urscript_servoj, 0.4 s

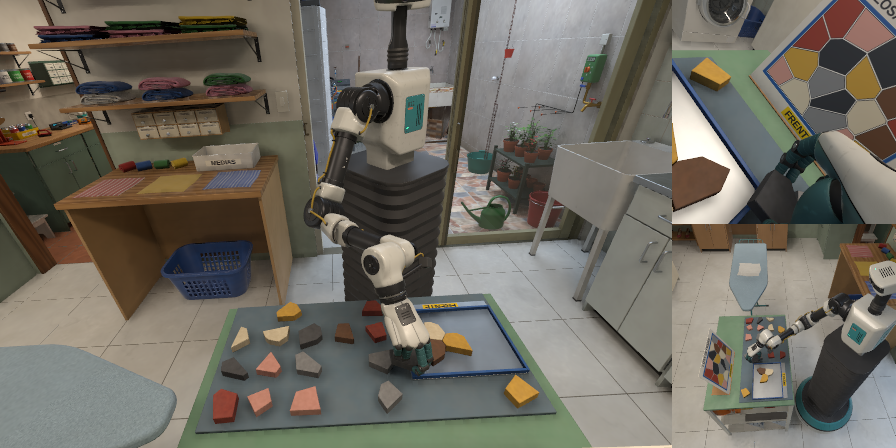R joints 2 32 97 20 -62 20, 460 -427 76, 0 0 -100, 97 -24 0, 45, tips 15 15 124, 24 75 125, 7 76 125, -10 41 57, -21 41 52. Torso joints 454. Base. Camera 739 -799 674, -71 50 -49, 60 80 -6
servoj([0.0303, 0.5554, 1.6887, 0.3537, -1.0852, 0.3428])
rq_move(135)
set_thumb([0.015, 0.015, 0.124])
set_index([0.024, 0.075, 0.125])
set_middle([0.007, 0.076, 0.125])
set_ring([-0.010, 0.041, 0.057])
set_little([-0.021, 0.041, 0.052])
set_torso([0.454])
set_base([0.000, 0.000, 0.0000])

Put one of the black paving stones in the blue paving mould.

servoj([0.2523, 0.1213, 1.5292, -0.2358, -1.2308, 0.5858])
rq_move(174)
set_thumb([0.016, 0.028, 0.122])
set_index([0.023, 0.069, 0.124])
set_middle([0.006, 0.069, 0.123])
set_ring([-0.011, 0.043, 0.056])
set_little([-0.021, 0.040, 0.052])
set_base([0.000, 0.000, 0.0003])
